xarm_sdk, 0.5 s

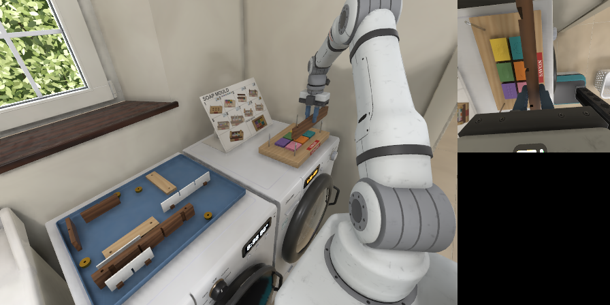R 438 -502 1018, -1 1 -100, -100 -2 1, 22. Base. Camera 78 351 1424, 61 -57 -54, -71 -70 -7
arm.set_servo_cartesian([437.8, -501.7, 1018.0, 179.4, 0.6, -88.8])
arm.set_gripper_position(167)
base.move(0.0, 0.0, 0.0)

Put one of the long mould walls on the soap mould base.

arm.set_servo_cartesian([437.5, -504.1, 999.7, 179.9, 0.5, -88.8])
arm.set_gripper_position(0)
base.move(-0.1, 0.0, 0.0)
